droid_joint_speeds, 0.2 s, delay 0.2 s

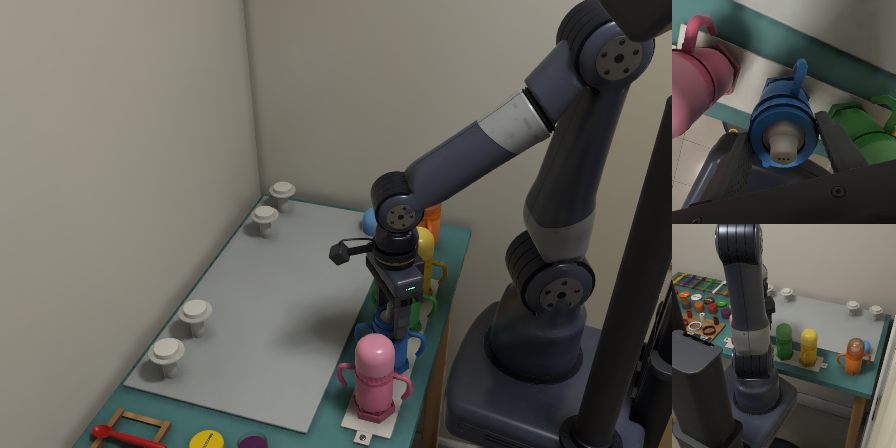R joints -30 3 123 0 54 163, 272 122 112, 0 0 -100, 73 -68 0, 57. Torso joints 478. Base. Camera -20 899 883, 37 -73 -58, -90 -44 -1

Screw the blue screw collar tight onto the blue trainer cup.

[0.00, 0.01, 0.00, 0.00, -0.01, -0.03, 0.34, 0.000, 0.000, 0.000, 0.00]
